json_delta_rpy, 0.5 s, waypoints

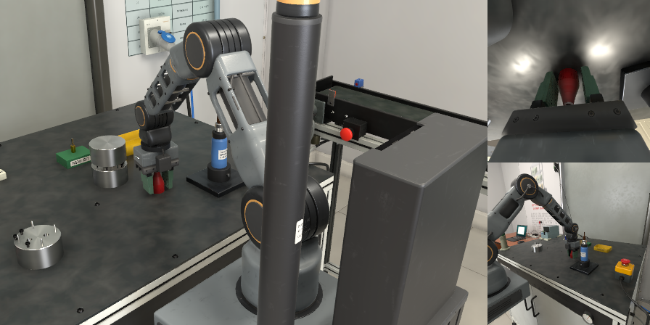R 528 -102 19, 1 -1 -100, -21 -98 1, 41. Base. Camera -399 625 660, 59 -67 -44, -74 -67 3

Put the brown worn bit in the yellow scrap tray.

{"arm": {"position": {"x": -19.7, "y": -26.2, "z": 130.7}, "rotation": {"roll": -2.2, "pitch": -10.2, "yaw": -6.0}, "grip": 0.32}, "base": {"forward": 0.1, "left": 0.0, "turn_left": 0.0}}
